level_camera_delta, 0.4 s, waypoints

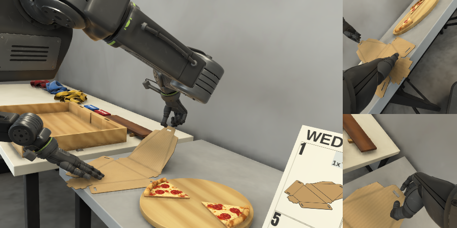R 12 276 1023, -15 98 -14, 60 21 78, 18, tips 13 17 90, 14 58 89, 5 37 63, -8 34 56, -18 33 50. L -256 405 803, 6 100 3, -93 7 -35, 25, tips 46 -87 63, 21 -120 82, 4 -129 85, -14 -120 84, -34 -104 71. Base. Camera 1190, 1 21 98, 100 -7 0

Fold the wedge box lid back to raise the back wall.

R484482485498499501498t500499500i500496501m500500499r500500501l500500500 L496510500497500507485i501499498m500523518r500502500l500499499 B500500500
